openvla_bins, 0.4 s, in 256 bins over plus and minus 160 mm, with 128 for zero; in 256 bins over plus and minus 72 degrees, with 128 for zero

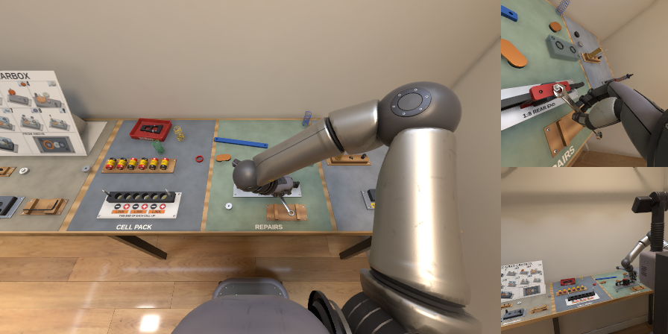R 87 79 605, 6 60 80, 90 -38 22, 8, tips 12 28 104, 19 48 105, 5 49 105, -8 35 50. Base. Head 0 56. Camera 620, 0 -56 -83

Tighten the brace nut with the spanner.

127 127 129 128 128 128 0 128 128 128 128 128 128 128 128 128 128 128 128 128 128 128 128 128
